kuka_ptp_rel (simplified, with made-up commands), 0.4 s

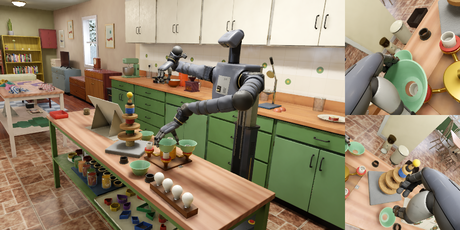R joints 103 65 -70 131 -96 88 -126, 429 -210 442, 0 0 -100, 98 21 0, 25, tips 15 27 125, 24 66 125, 6 67 125, -10 41 66, -22 39 59. L joints 80 42 -103 105 41 -54 68, 564 131 150, 1 0 -100, -97 24 -1, 96, tips 15 17 120, 21 -109 122, 4 -97 125, -12 -97 122, -28 -106 100. Torso joints 746. Base. Camera 1111 1329 663, -42 -87 -26, -90 43 3

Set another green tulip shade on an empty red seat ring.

R: GRIP(24.4)
L: PTP_REL {A1 -1.03, A2 -0.68, A3 -0.09, A4 -0.98, A5 -0.78, A6 0.38, A7 0.26}
L: GRIP(90.2)
